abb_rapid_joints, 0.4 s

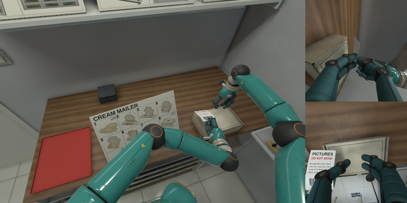R joints 99 47 -75 47 -85 93 -88, 630 -267 997, 0 -1 -100, 33 -94 1, 26, tips 0 -22 146, 12 21 146, -12 21 147. L joints 102 -4 -88 77 17 -99 -67, 518 -190 996, 95 6 -30, 29 11 95, 0, tips 0 9 145, 12 -5 146, -12 -6 147. Torso joints 469. Base. Camera 93 62 1605, 65 7 -76, 12 -99 1
T_ROB_R: MoveAbsJ [99.0,47.0,-75.1,47.5,-85.4,93.0,-87.8], vmax, fine, tool0;
T_ROB_R: g_MoveTo 25.9;
T_ROB_R: Set_thumb [0.0,-22.3,145.7];
T_ROB_R: Set_index [11.5,20.7,146.5];
T_ROB_R: Set_middle [-11.5,20.6,146.7];
T_ROB_L: MoveAbsJ [101.6,-3.5,-87.8,76.9,17.3,-99.4,-66.6], vmax, fine, tool0;
T_ROB_L: g_MoveTo 0.0;
T_ROB_L: Set_thumb [0.0,8.5,145.2];
T_ROB_L: Set_index [11.5,-4.8,146.4];
T_ROB_L: Set_middle [-11.5,-5.9,146.6];
Set_torso [469.3];
Set_base [0.0,0.0,0.0];

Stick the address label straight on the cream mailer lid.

T_ROB_R: MoveAbsJ [99.0,46.8,-75.1,46.9,-85.3,92.9,-88.2], vmax, fine, tool0;
T_ROB_R: g_MoveTo 25.7;
T_ROB_R: Set_thumb [0.0,-22.1,145.9];
T_ROB_R: Set_index [11.5,21.1,146.6];
T_ROB_R: Set_middle [-11.5,20.8,146.7];
T_ROB_L: MoveAbsJ [101.6,-3.7,-87.8,76.5,17.3,-99.2,-66.7], vmax, fine, tool0;
T_ROB_L: Set_thumb [0.0,4.4,143.5];
T_ROB_L: Set_index [11.5,-0.1,144.5];
T_ROB_L: Set_middle [-11.5,-1.2,144.7];
Set_base [8.3,-53.7,1.6];
